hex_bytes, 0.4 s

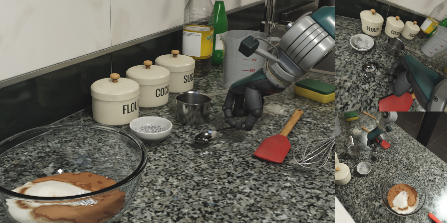R 142 364 791, -22 96 -16, -40 6 92, 0, tips 18 37 107, 20 53 108, 6 44 63, -10 42 56, -22 42 51. Camera 391, 1 38 92, 100 -2 0

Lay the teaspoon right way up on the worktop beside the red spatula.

7CB8118CA9168E780DFFF800800800800800800800800800800800800800800800
